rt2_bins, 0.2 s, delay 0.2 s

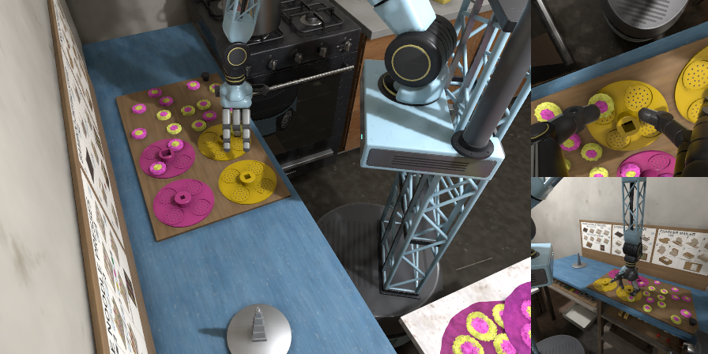R 543 -73 63, 0 3 -100, -16 99 3, 56, tips 0 -41 164, 30 125 157, 0 38 166, -30 125 157. Base. Camera 294 915 947, 11 -66 -75, -99 -15 -1

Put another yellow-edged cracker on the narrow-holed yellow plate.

0 130 124 128 128 128 157 162 128 128 128 128 128 128 128 128 128 128 128 128 128 128 128
